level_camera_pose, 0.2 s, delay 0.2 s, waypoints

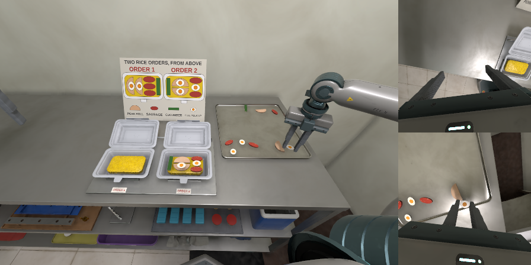R 369 478 418, 0 100 0, 89 0 -45, 31. L -596 294 339, 0 100 0, 95 0 33, 128. Base. Head -19 44. Camera 1347, 0 69 72, 100 0 0
R592620355500600500589500455031 L351573335500600500595500533128 B500500500 E500500

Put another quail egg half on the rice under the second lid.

R561616350500600500592500462030 L351574335500600500595500533128
